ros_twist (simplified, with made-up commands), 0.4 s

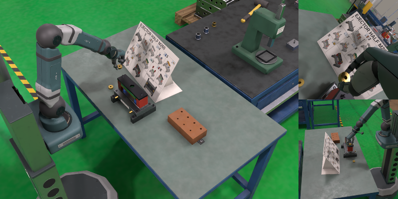R 509 140 209, 1 1 -100, 97 26 1, 13, tips 15 27 124, 15 66 125, 7 45 63. Base. Camera -210 -1077 1411, 42 55 -72, 79 -61 -1

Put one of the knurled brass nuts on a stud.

twist: {linear: {x: -0.022, y: -0.073, z: -0.029}, angular: {x: 0.00, y: 0.01, z: -0.14}}
gripper: {position: 0.000}
thumb: {thumb_x: 0.000, thumb_y: 0.000, thumb_z: 0.000}
index: {index_x: 0.000, index_y: 0.000, index_z: 0.000}
middle: {middle_x: 0.000, middle_y: 0.000, middle_z: 0.000}
cmd_vel: {linear: {x: 0.000, y: 0.000}, angular: {z: 0.000}}
